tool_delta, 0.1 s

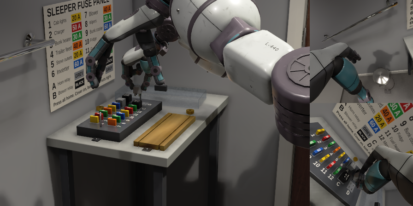R -58 485 1664, 4 96 29, -96 -4 27, 8, tips 22 39 153, 24 79 154, 9 56 78. L -63 308 1112, 0 100 0, 100 0 1, 119, tips 21 13 152, 30 -130 154, 6 -130 154. Base. Camera 1408, 0 31 95, 100 1 0

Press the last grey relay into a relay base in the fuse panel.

R490489523504498512492t503523492i503477492m500500500 L500500500 B500500500
